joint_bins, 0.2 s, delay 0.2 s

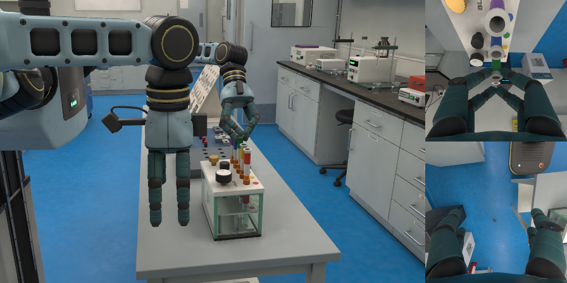R joints 22 109 -14 124 -70 87 117, 350 -383 279, 0 0 -100, 0 100 0, 112, tips 19 -66 131, 19 66 131, -19 66 131, -19 -66 131. L joints 88 38 -87 95 106 -60 -120, 510 15 244, 7 -58 -81, 99 12 0, 10, tips 19 13 130, 19 -13 130, -19 -7 128, -19 7 128. Torso joints 728. Base. Camera 375 -918 540, 6 95 -32, 100 -7 0

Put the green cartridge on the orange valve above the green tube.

128 128 128 128 128 128 128 255 128 128 128 128 128 128 128 128 128 128 128 128 128 128 128 128 128 128 128 0 128 128 128 128 128 128 128 128 128 128 128 128 128 128 128 128
